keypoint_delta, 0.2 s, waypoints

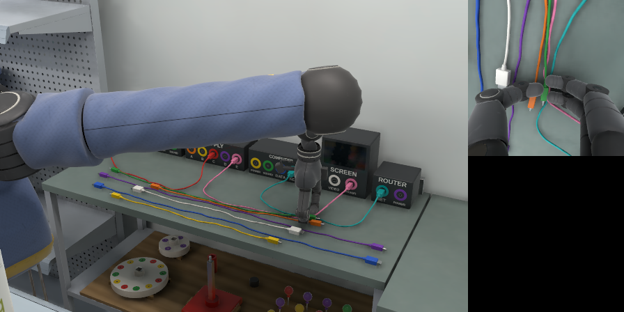R 180 818 1356, 0 100 1, 29 -1 96, 3, tips 0 -16 158, 15 8 161, -15 12 160. Base. Camera 824, -1 42 91, 100 2 0

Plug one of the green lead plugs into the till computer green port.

R500485500501500504499500496t500521486i500477485m500480488 B500500501
